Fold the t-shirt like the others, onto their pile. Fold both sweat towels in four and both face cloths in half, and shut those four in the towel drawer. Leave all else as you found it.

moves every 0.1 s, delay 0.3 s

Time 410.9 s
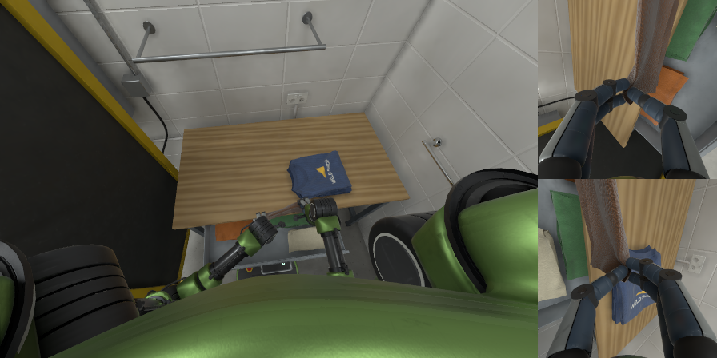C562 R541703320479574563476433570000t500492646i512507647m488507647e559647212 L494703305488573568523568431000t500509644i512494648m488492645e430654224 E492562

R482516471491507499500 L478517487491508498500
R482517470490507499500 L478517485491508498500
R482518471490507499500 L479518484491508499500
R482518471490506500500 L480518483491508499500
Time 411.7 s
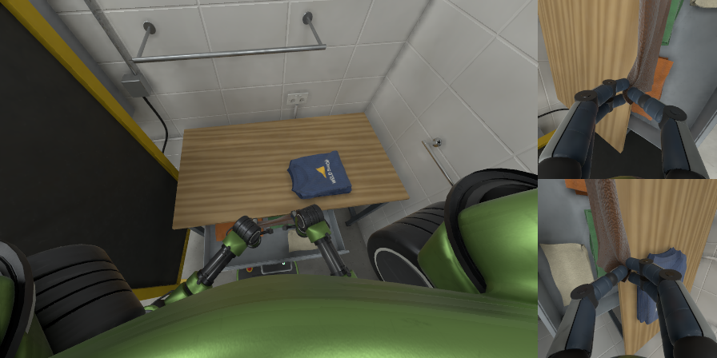C562 R531713305487585552486447583000t500491646i512506647m488507647e572646214 L483713297500583555514555417000t500509644i512494648m488493644e427652214 E492562

R481521473490501499500 L480521476491501499500
R481522473490500499500 L481521473491500499500
R482522473490500499500 L482522472490500499500
R484523473490500499500 L484523471490500499500
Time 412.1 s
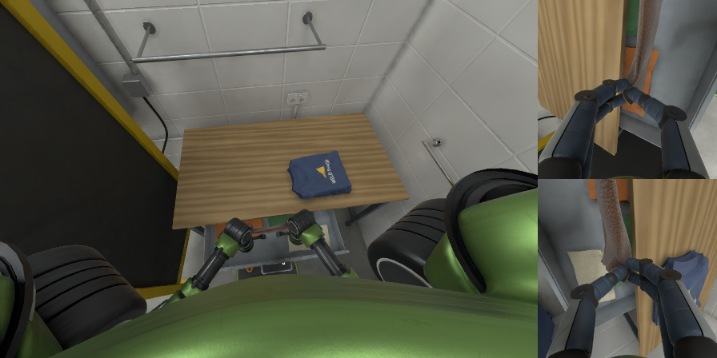C562 R526718297490589544488455588000t500491646i512506647m488507647e576647217 L477719291503588547512547412000t500509644i512494648m488493644e427651210 E492562

R486523473490500499500 L486524471490500499500
R489524473491500499500 L489525471491500499500
R491525473491500500500 L491525471491500499500
R493526472491500500500 L493526472492500499500
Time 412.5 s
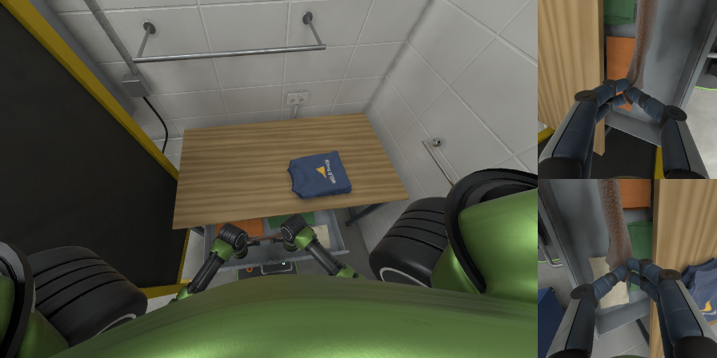C562 R520727288491594534488466593000t500491646i512506647m488507647e580648224 L472727282504593537512536408000t500509644i512494647m488493644e427649204 E492562

R495527473491500500500 L495526473492500499500
R497528473492499499500 L497528474492500499500
R499529476492500499500 L499529475492500499500
R500531478493500499500 L500531478493500499500
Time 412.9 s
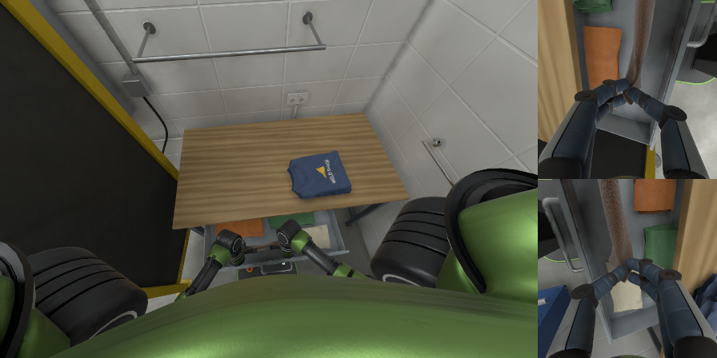C562 R518735279492597525488475596000t500491646i512506647m488507647e581649228 L469735273505596528513527405000t500509644i512494647m488493644e427648202 E492562

R501531481494500500500 L501531481494500499500
R502523487496500500500 L501524487
R501513493
R501505497
